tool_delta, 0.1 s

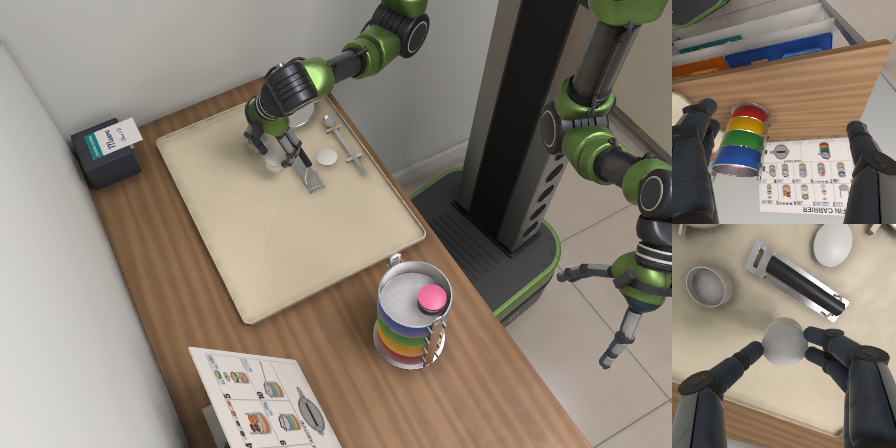R -173 1043 836, 1 100 -1, 90 -2 -44, 40, tips 0 -29 145, 12 28 146, -12 28 147. L 364 936 404, -41 91 -8, 19 0 -98, 126, tips 0 75 145, 12 -74 147, -12 -74 147. Base. Camera 1139, -3 85 53, 100 4 0

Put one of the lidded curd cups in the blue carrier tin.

R496512491500500500485t500509498i500492498m500492498 L500500500 B500500500
